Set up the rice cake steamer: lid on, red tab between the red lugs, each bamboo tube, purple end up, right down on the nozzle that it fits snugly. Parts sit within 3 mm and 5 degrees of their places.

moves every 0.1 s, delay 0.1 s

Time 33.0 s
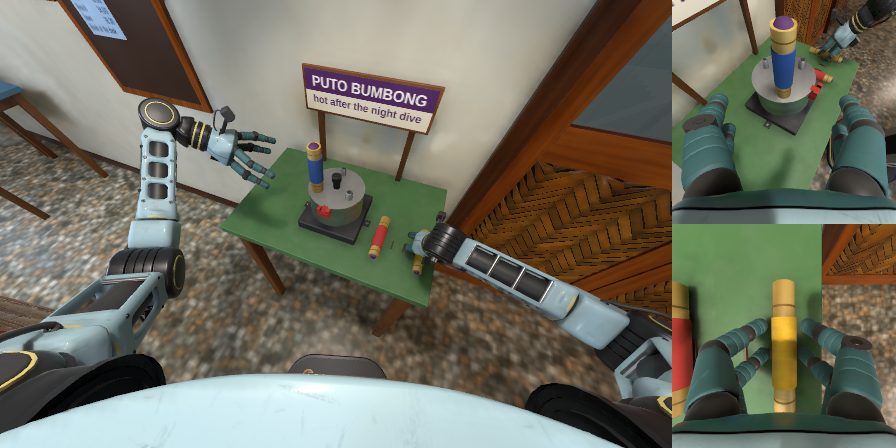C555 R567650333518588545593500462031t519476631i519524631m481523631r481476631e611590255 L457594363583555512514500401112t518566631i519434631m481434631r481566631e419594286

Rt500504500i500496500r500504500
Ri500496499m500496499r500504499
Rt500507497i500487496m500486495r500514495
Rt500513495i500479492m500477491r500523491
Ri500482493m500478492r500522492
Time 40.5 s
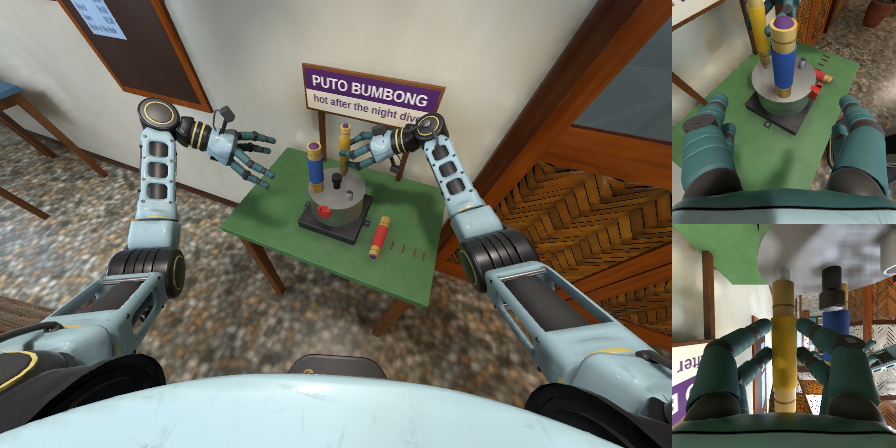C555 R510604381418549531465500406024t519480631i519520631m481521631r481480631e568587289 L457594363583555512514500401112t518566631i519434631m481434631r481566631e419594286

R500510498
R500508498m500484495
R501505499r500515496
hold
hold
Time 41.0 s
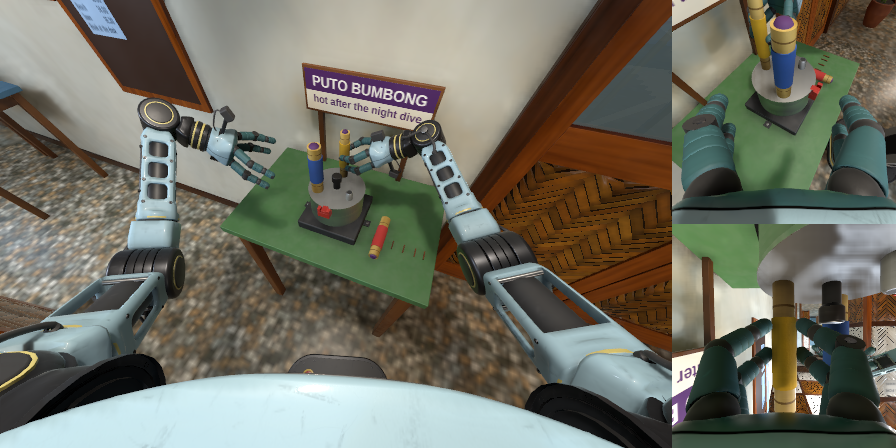C555 R510607381418549531465500406024t519480631i519520631m481520631r481480631e567587289 L457594363583555512514501401112t518566631i519434631m481434631r481566631e419594286

Rm500484494r500515495
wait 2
Rt500490500i500510499m500495496r500504496
Ri500510500m500496497r500502497
Rm500498497r500501497
Ri500504500m500499498r500500498
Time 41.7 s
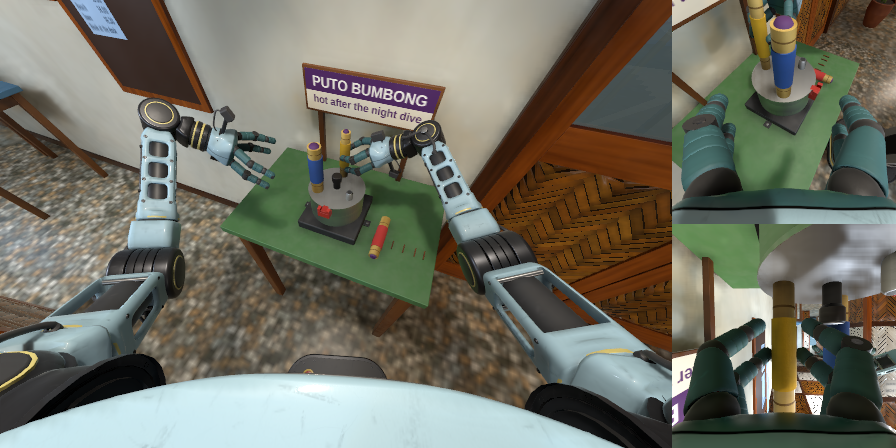C555 R510607382418549531465500406041t519471631i519528631m481521630r481478630e567587289 L457594363583555512514500401112t518566631i519434631m481434631r481566631e419594286

Rm500501499r500499499
Rm500503500r500497500
Rm500504501r500496501
Rm500506502r500495502
Rm500506502r500495502
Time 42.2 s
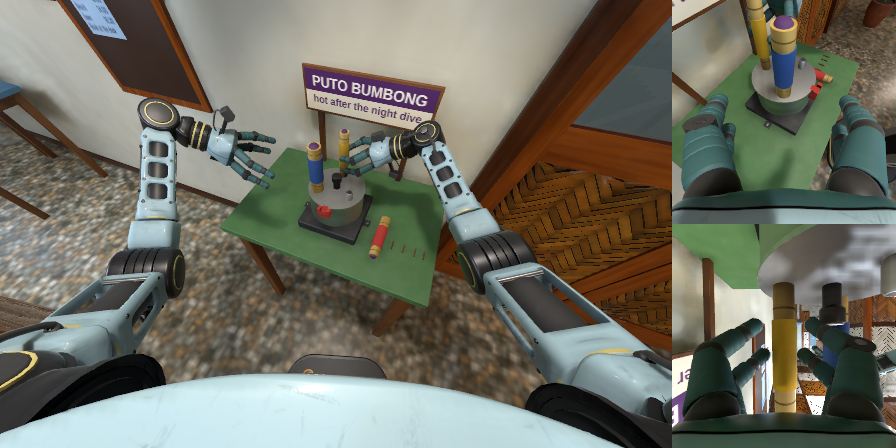C555 R510607382418549531465500406043t519470631i519530631m481525630r481474630e567587289 L457594363583555512514500401112t518566631i519434631m481434631r481566631e419594286

hold
Rm500503501r500497501
hold
R504496497501499499500t500499500i500501500m500502500r500498500
R510490495502498497500
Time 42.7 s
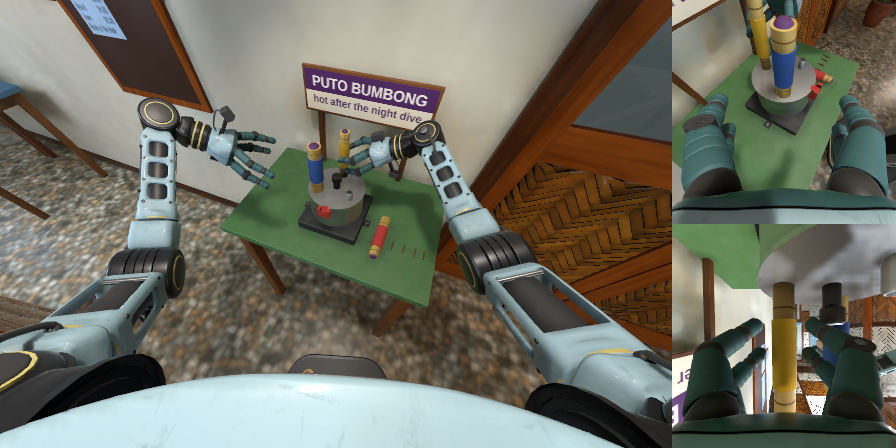C555 R510607381419549531465500406044t519470631i519530631m481529631r481470631e567587289 L457594363583555512514500401112t518566631i519434631m481434631r481566631e419594286

R515485493503495493500
R516484493505491489500e505488507
R514486494506489485500
R512488494507487483500
R511490493507487482500
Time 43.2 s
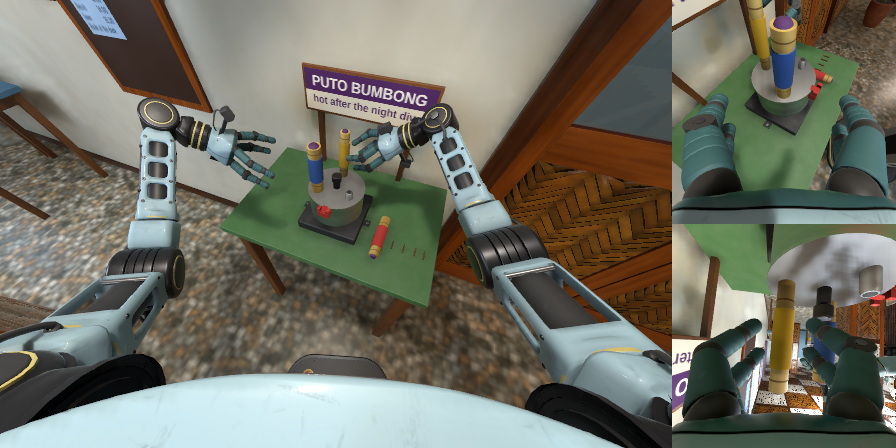C555 R516601379425561525478512403045t519470631i519530631m481530631r481469631e570583291 L456594363583555512514500401112t518566631i519434631m481434631r481566631e419594286

R510491493507486483500
R509493492508487483500
R509495491508487482500
R509497489508487482500
R508499488507486482500
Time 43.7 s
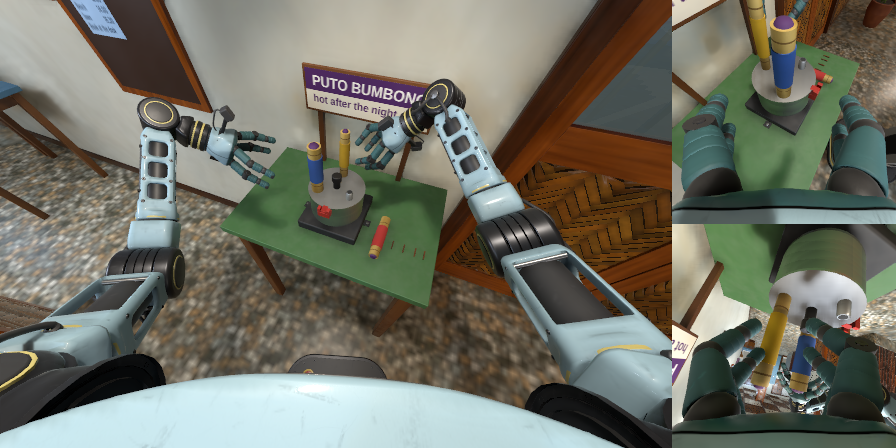C555 R521599376439577519503527404045t519469631i519530631m481530631r481469631e573577293 L457594363583555512514500401112t518566631i519434631m481434631r481566631e419594286

R507502486507486483500
R508504485507487483500
R508507483507487483500
R507509482507487482500
R507511480507487482500
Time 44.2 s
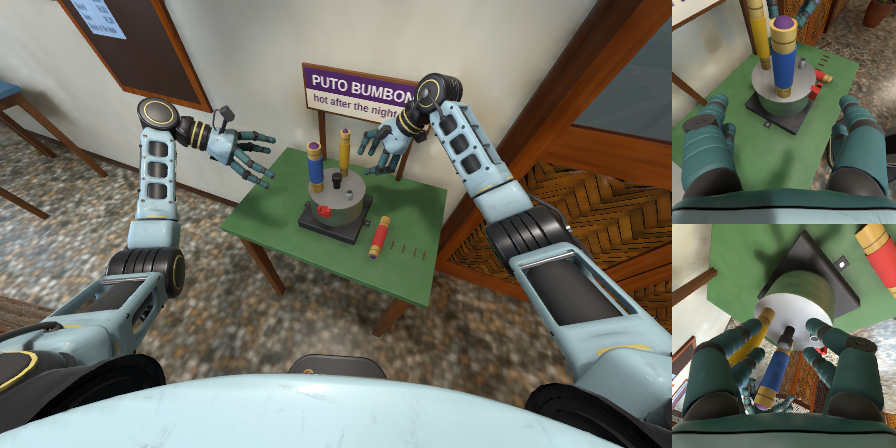C555 R524602370458589518531533411045t519470631i519530631m481530631r481469631e576577292 L457594363583555512514500401112t518566631i519434631m481434631r481566631e419594286

R507513479507486483500
R508515477507486483500
R508517476507487483500
R507518476507487483500
R507520475507487483500e510511490
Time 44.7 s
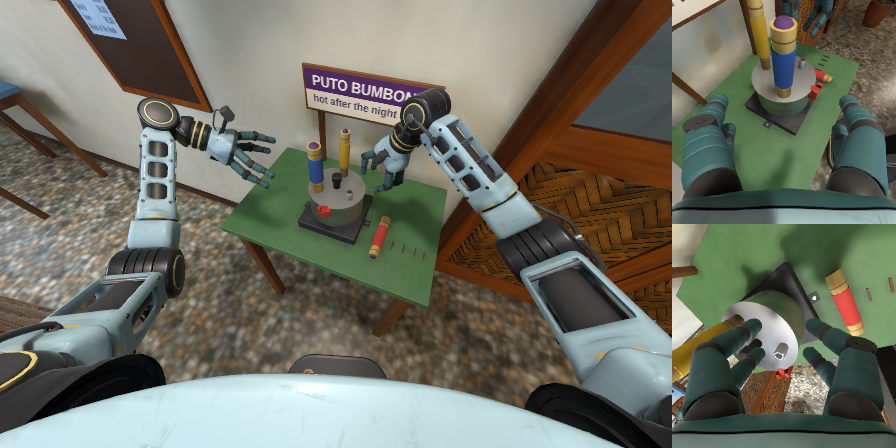C555 R528609360479595523557531424045t519469631i519530631m481530631r481469631e583581289 L457594363583555512514500401112t518566631i519434631m481434631r481566631e419594286

R507522475507486482500
R507524474507486482500
R507525475507487482500
R507525475507487483500
R506525476507487483500
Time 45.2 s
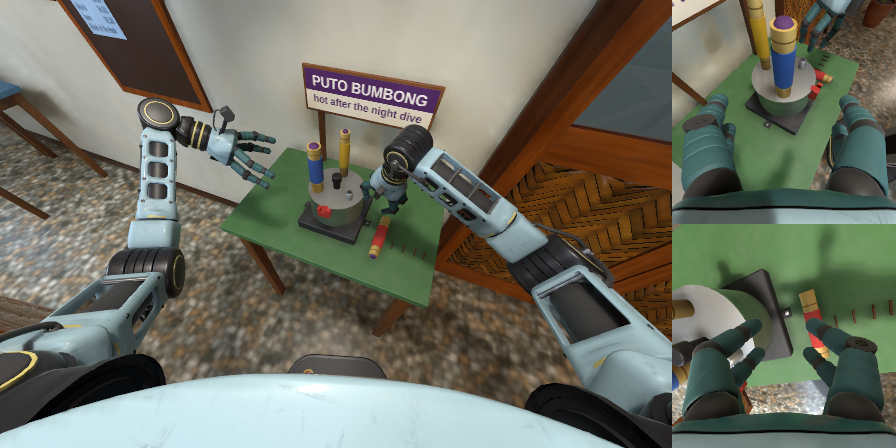C555 R531620350500595532578521441045t519470631i519530631m481530631r481469631e588585283 L457594363583555512514500401112t518566631i519434631m481434631r481566631e419594286

R506526478507487483500
R505526480507487483500
R504527481507487484500
R503527484506489486500e505500497
R503526488504493490500e503498499
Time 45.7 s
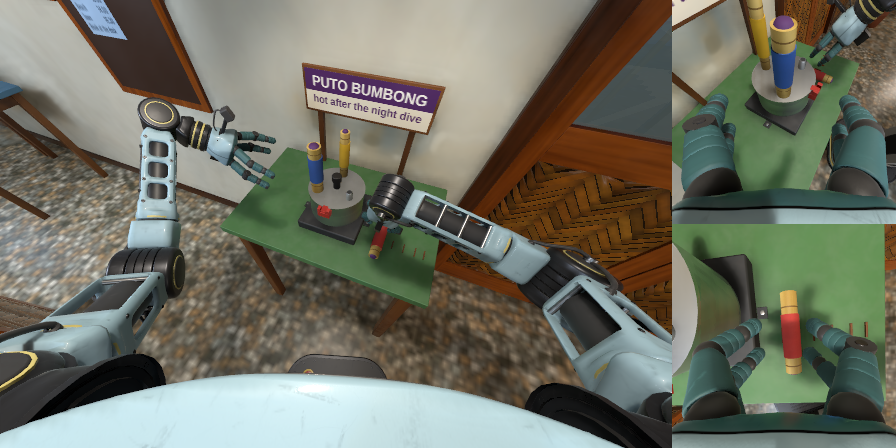C555 R534632342515588544591505459045t519470631i519530631m481530631r481469631e592587280 L457594363583555512514500401112t518566631i519434631m481434631r481566631e419594286

R502520493502496494500
R502511496
hold
hold
R500499499500500500500
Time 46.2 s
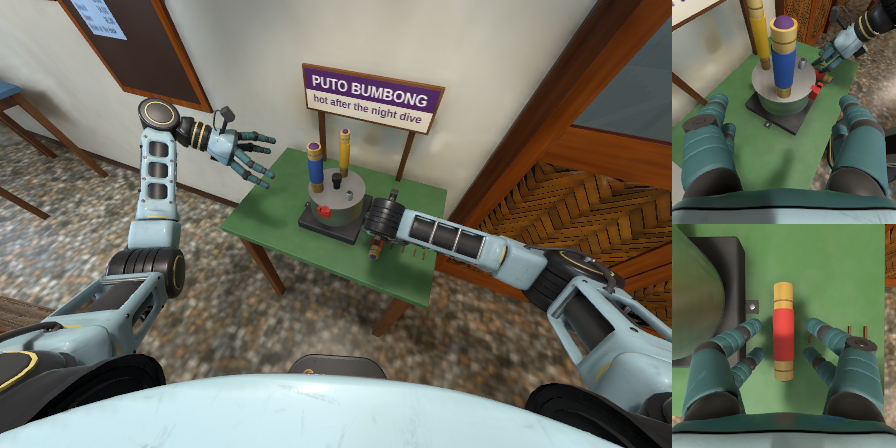C555 R534637340518587547593500463045t519470631i519530631m481530631r481469631e593587280 L457595363583555512514500401112t518566631i519434631m481434631r481566631e419594286

hold
R501504501
R502512505
R502520507
R503523508501500500500
R503521507
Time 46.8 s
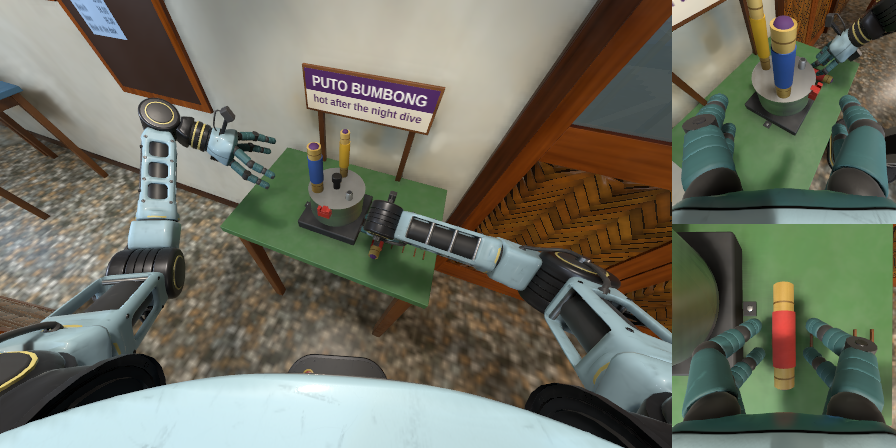C555 R535643343519587546593500462045t519469631i519530631m481530631r481469631e591589280 L457595363583555512514500401112t518566631i519434631m481434631r481566631e419594286

R503518505
R502514504
R502511503
R502507502
R501503500
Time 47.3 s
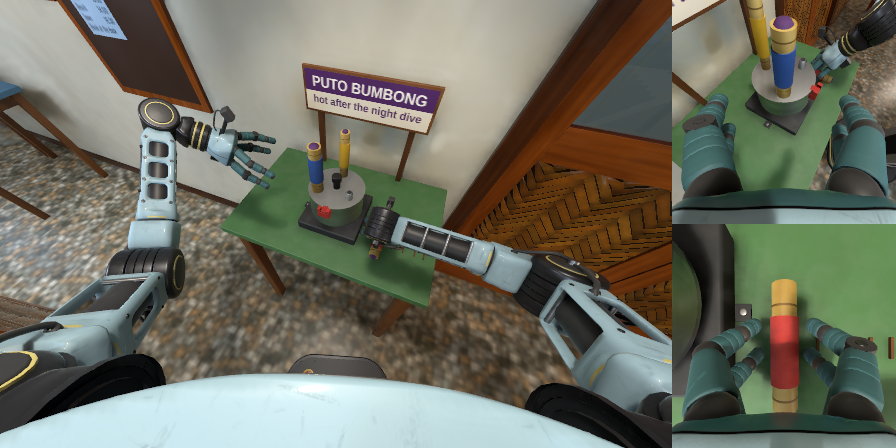C555 R536649345519586547593500463045t519470631i519530631m481530631r481469631e590590279 L457595363583555512514500401112t518566631i519434631m481434631r481566631e419594286

hold
hold
Rt500505500i500495500m500495500r500505500
hold
Ri500495500m500495500r500505500
Rt500504500i500495500m500495500r500505500
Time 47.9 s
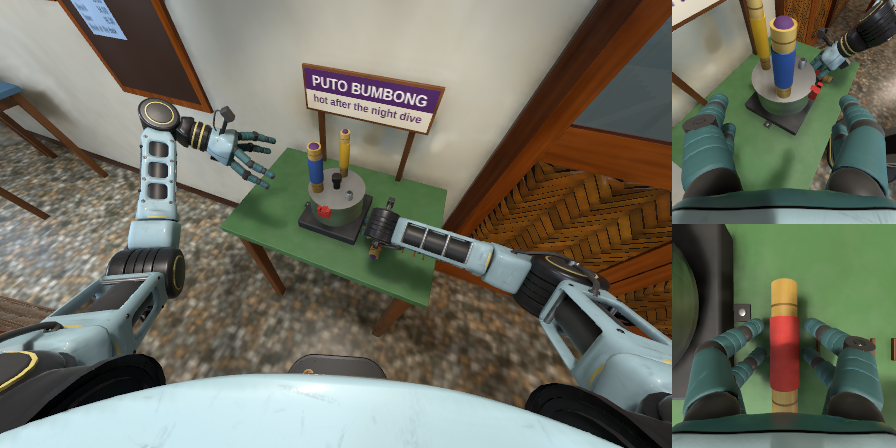C555 R536650345519586547593500463038t519473631i519527631m481527631r481473631e590590279 L457595363583555512514500401112t518566631i519434631m481434631r481566631e419594286

Rt500501500i500498500m500498500r500502500
Rt500508498i500488497m500488497r500512497
Rt500515495i500477491m500476491r500523491
Rt500520492i500470486m500469486r500531486
Rt500511496i500481492m500474490r500526490
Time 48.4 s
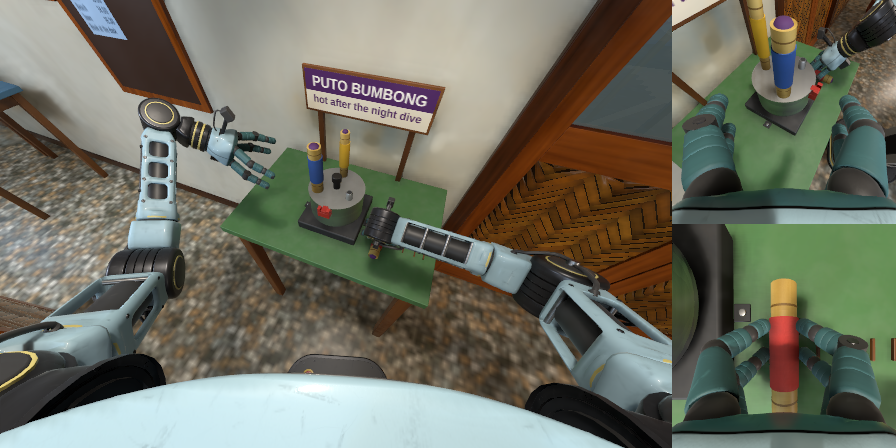C555 R536650345519586547593500463011t519485628i519512627m481522631r481477630e590590279 L457595363583555512514500401112t518566631i519434631m481434631r481566631e419594286

Rt500490505i500513505m500500501r500501501
Rt500486506i500517506
Rt499484506i500521507
R500498499t500495501i500509502r500503500
R500494499t500501499i500501500r500504499
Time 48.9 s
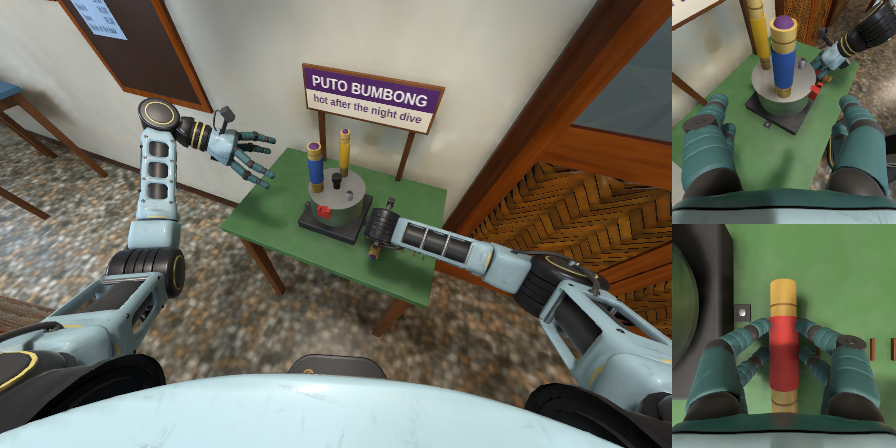C555 R536650345519586547593500463033t519475632i519525632m481524632r481476632e590590279 L457595363583555512514500401112t518566631i519434631m481434631r481566631e419594286

R500488499i500496499m500497499
R501483499r500504499
R501480499t500501500m500496499r500504499
R501479499m500495499
R500483500r500505499
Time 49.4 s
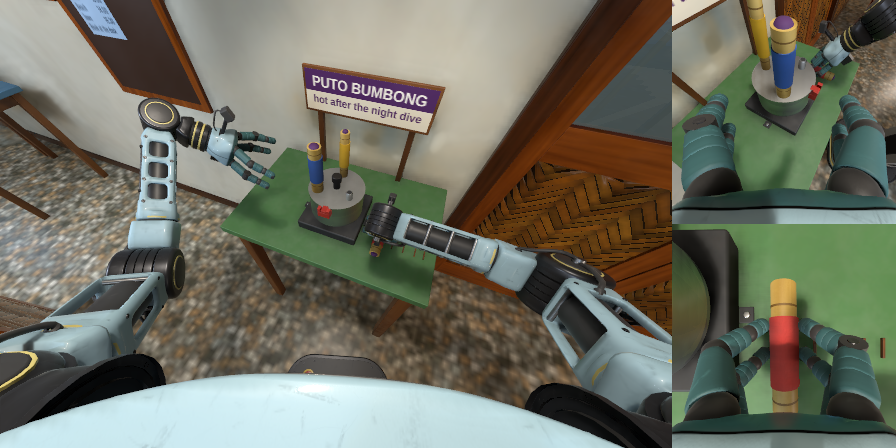C555 R536644345519586547593500463029t519478631i519522631m481524632r481477632e592588280 L457595363583555512514500401112t518566631i519434631m481434631r481566631e419594286

R500490500
R500496499m500494499
Rm500494498r500506499
R500499499
Rm500493498r500506498
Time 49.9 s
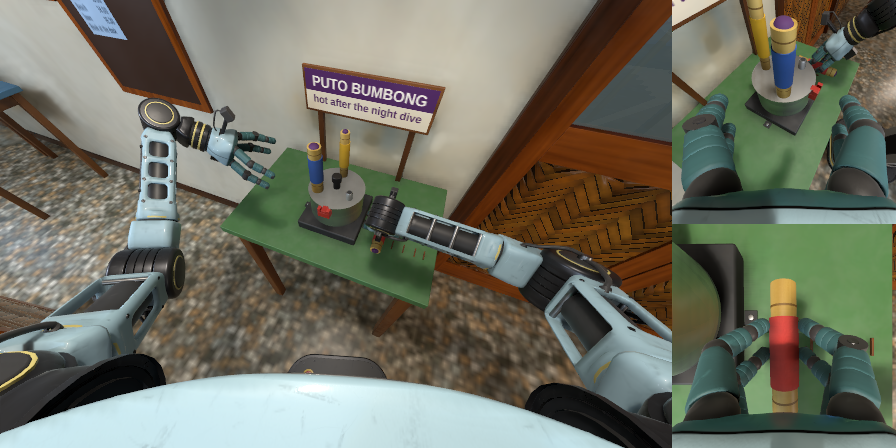C555 R536640345519586547593500463028t519478631i519522631m481524632r481477632e592587280 L457595363583555512514500401112t518566631i519434631m481434631r481566631e419594286

hold
Rr500507498
Rm500493498
R500500500
Rm500492498
Rr500508498
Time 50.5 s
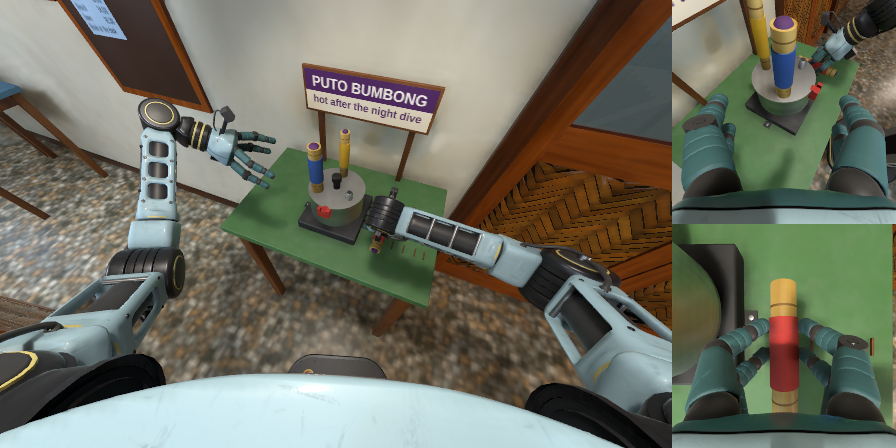C555 R536640345519586547593500463028t519478631i519522631m481523631r481477631e591587280 L457595363583555512514500401112t518566631i519434631m481434631r481566631e419594286

hold
Rm500492498
R500498499m500491498
R500491499498502503500r500509498
R499484500496505507500
R498478502494508511500m500491498
R497477503492510514500
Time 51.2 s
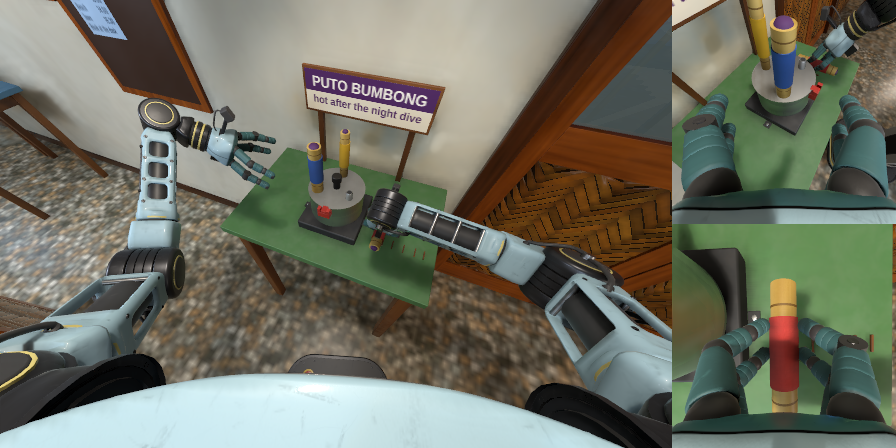C555 R535636345515589543591505458028t519478631i519522631m481523631r481477631e592586281 L457595363583555512514500401112t518566631i519434631m481434631r481566631e419594286

R496476503491512516500m500490498
R495475504490512517500m500490497r500510497
R494473504490512517500
R493472505490512517500m500490497
R492472505491512517500m500489497
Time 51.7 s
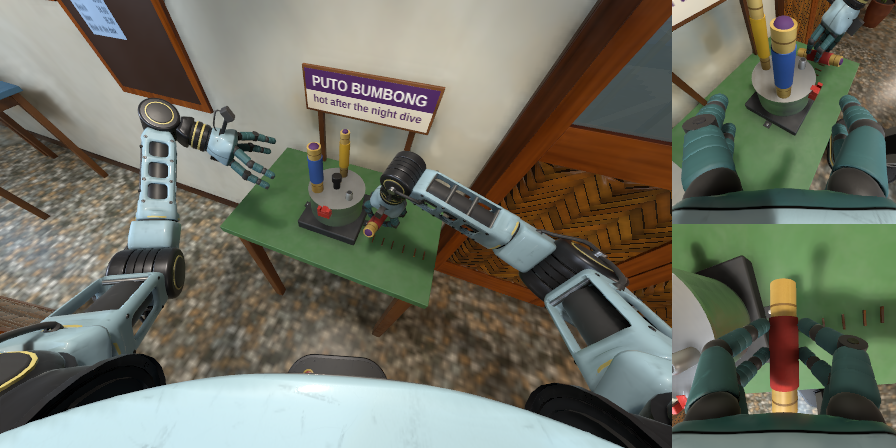C555 R532625347497596528578519440028t519478631i519522631m481523631r481477631e591584283 L457595363583555512514500401112t518566631i519434631m481434631r481566631e419594286

R492472505491512517500
R492473505491512517500r500511497
R492473506490512517500
R491474506490512517500
R491475506490512517500
